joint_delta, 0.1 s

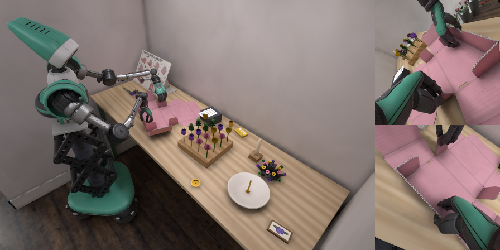R joints 45 28 -57 99 51 -93 46, 397 -47 50, -55 0 -83, 82 19 -54, 35, tips 21 56 117, 21 104 125, 2 109 124, -12 107 122, -28 104 102. L joints 56 12 -27 47 64 -83 -84, 599 122 62, 11 1 -99, 2 100 1, 0, tips 15 -38 124, 23 -50 125, 4 -50 126, -13 -50 122, -28 -49 109. Torso joints 315. Base. Camera 202 -1302 1026, 31 70 -64, 91 -41 -1

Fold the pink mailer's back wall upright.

R500492500471514499487485t499511493i500501500m502515497r500500500l500501501 L423538510642491537515501t503472487i497513494m501509496r501505498l500499500 B500500500
